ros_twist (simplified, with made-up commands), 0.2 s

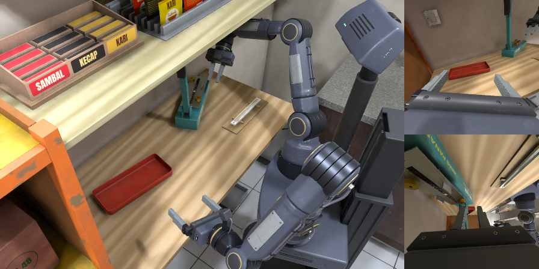R 461 -341 144, 9 74 -67, -99 13 0, 26. L 365 294 153, 81 -58 -13, -59 -76 -28, 110. Base. Camera 176 830 998, 20 -69 -70, -96 -28 0

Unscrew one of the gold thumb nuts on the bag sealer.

right_twist: {linear: {x: 0.136, y: -0.041, z: -0.031}, angular: {x: -0.57, y: -0.01, z: 0.54}}
right_gripper: {position: 0.026}
left_twist: {linear: {x: 0.000, y: 0.000, z: 0.000}, angular: {x: 0.00, y: 0.00, z: 0.00}}
left_gripper: {position: 0.110}
cmd_vel: {linear: {x: 0.000, y: 0.000}, angular: {z: 0.00}}
